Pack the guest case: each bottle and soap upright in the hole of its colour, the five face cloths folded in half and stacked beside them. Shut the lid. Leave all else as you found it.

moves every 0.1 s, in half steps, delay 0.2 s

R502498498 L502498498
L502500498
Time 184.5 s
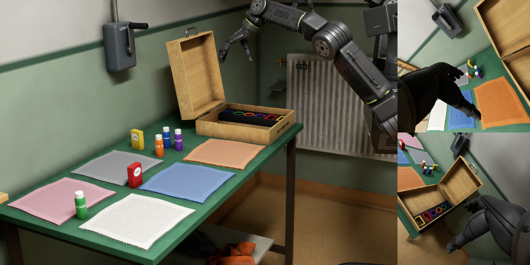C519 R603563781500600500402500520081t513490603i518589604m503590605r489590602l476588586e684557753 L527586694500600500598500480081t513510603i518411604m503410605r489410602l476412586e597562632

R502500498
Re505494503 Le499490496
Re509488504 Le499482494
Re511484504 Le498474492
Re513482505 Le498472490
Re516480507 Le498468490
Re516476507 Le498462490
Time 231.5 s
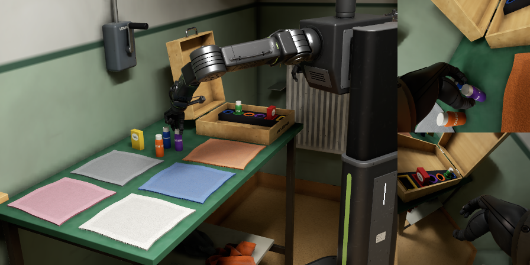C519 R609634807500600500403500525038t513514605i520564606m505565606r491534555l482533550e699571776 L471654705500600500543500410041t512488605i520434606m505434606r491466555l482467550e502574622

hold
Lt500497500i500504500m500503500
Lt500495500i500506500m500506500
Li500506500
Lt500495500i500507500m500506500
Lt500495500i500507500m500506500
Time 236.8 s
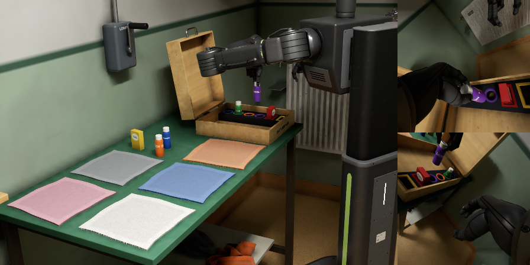C519 R610634807500600500403500525038t513514605i520564606m505565606r491534555l482533550e699570776 L557631775500600499502499400017t512477604i520449605m504447605r492464547l481464543e507589694

L502552498
L499532496
hold
L500506498
hold
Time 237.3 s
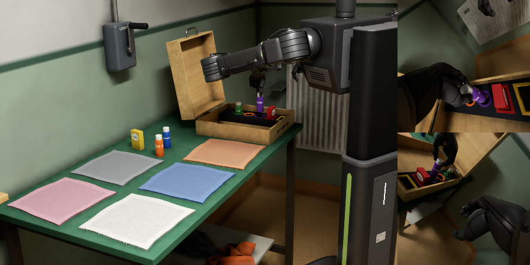C519 R610634807500600500403500525038t513514605i520564606m505565606r491534555l482533550e699570776 L558642776500600500501500400017t512477604i520449605m504447605r492464547l481464543e509594695

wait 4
L497498496
L497498495
hold
hold
hold
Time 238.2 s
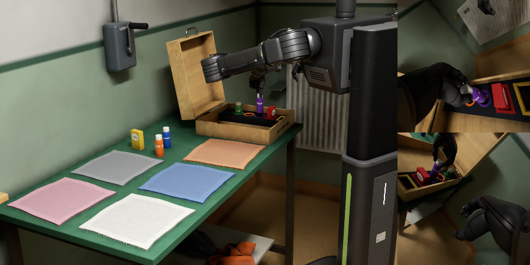C519 R610634807500600500403500525038t513514605i520564606m505565606r491534555l482533550e699570776 L558642776500600500501500400017t512477604i520449605m504447605r492464547l481464543e509594694

hold
L499500496
L499502496
L501506496
L501510496t500485496m501508497
L502512498
L502514498
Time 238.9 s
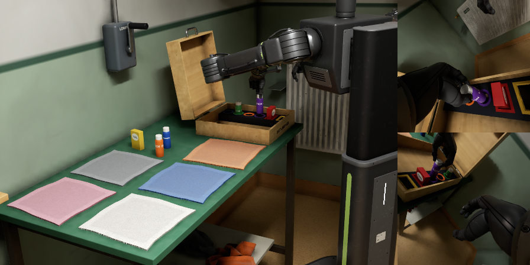C519 R610634807500600500403500525038t513514605i520564606m505565606r491534555l482533550e699570776 L558643776500600500501500400017t512477604i520449605m505447605r492464547l481464543e509595694

L502514498
L499514496
L499512496
L499512496
L500514498
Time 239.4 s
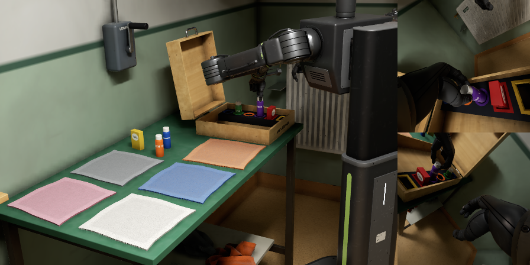C519 R610634807500600500403500525038t513514605i520564606m505565606r491534555l482533550e699570776 L558646776500600500501500400017t511478604i520449605m506447605r492464547l481464543e509596694

L500514498t502484495m499507497
L500514498
L499514496
L499514496
L499514496
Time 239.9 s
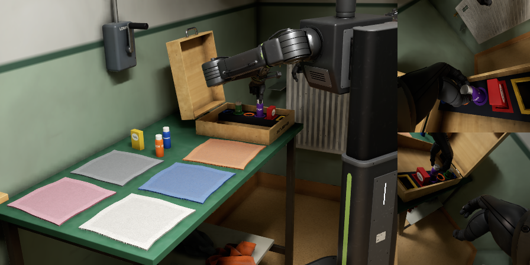C519 R610634807500600500403500525038t513514605i520564606m505565606r491534555l482533550e699570776 L558649776500600500501500400017t511477604i520449605m505447605r492464547l481464543e510598694

L500512498
L502512498
L502510498t503484495
L499508496
hold
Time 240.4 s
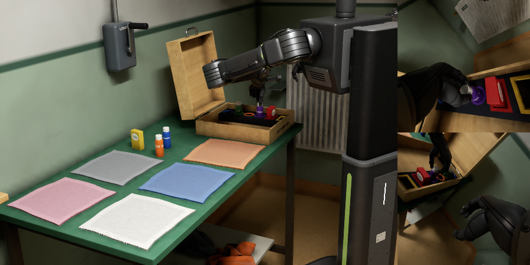C519 R610634807500600500403500525038t513514605i520564606m505565606r491534555l482533550e699570776 L558652776500600500501500400017t512477604i520449605m505447605r492464547l481464543e510599694

L499502496
hold
hold
hold
Lt502489497i499506498m500505498
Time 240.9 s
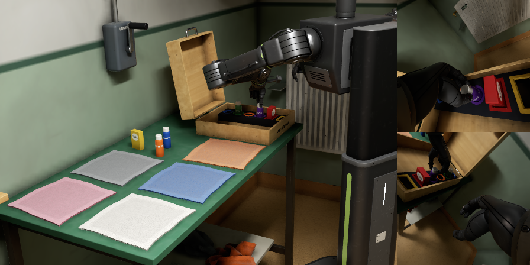C519 R610634807500600500403500525038t513514605i520564606m505565606r491534555l482533550e699570776 L558653776500600500501500400017t512477604i520449605m505447605r492464547l481464543e511600693

Lt500497500i500502500m500502500
Lt500501500i500499500m500499500
Lt500501500i500499500m500498500
Lt500501500i500498500m500498500
Lt500502500i500497500m500497500
Lt500506500i500492500m500494500r500500501l500500501
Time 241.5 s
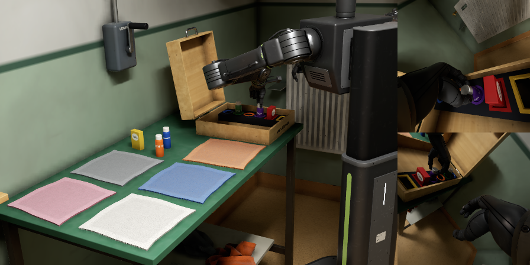C519 R610634807500600500403500525038t513514605i520564606m505565606r491534555l482533550e699570776 L558653776500600500501500400021t512480605i520447606m505445605r492464547l481464543e511600693

Li500491500m500493500r500501505l500501502
Lt500503500m500494500r500501504l501502505
Li499496500r500502504l500501503
Lr500501504l501501504
Lr500501504l501501503
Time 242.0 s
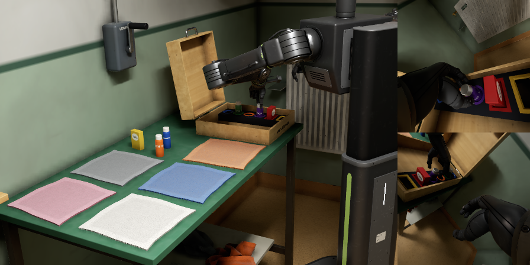C519 R610634807500600500403500525038t513514605i520564606m505565606r491534555l482533550e699570776 L558653776500600500501500400035t512485605i521438606m505438605r492465551l482466546e511600693

Lr500499503
Lr500500502l500500501
Ll500500501
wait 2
L500490498
L500480498
